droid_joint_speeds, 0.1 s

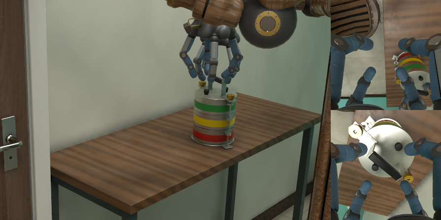R joints 58 83 -87 133 87 -97 96, 503 -213 239, 0 0 -100, 93 -37 0, 97, tips 0 -59 179, 58 0 179, 0 58 179, -58 0 179. L joints 30 106 -86 140 103 -80 -29, 379 19 310, 0 0 -100, 75 66 0, 69, tips 0 45 179, 45 0 179, 0 -44 178, -44 0 179. Torso joints 409. Camera -506 1327 711, 59 -74 -32, -77 -63 4

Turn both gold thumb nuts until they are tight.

[0.01, -0.03, -0.09, -0.01, -0.09, 0.05, -0.01, 0.58, 0.000, 0.047, 0.000, -0.051, 0.000, 0.000, 0.000, -0.046, 0.000, 0.051, 0.000, 0.000, 0.00, 0.00, 0.01, 0.00, 0.01, 0.00, 0.00, 0.65, 0.000, 0.000, 0.000, 0.000, 0.000, 0.000, 0.000, 0.000, 0.000, 0.000, 0.000, 0.000, -0.003]
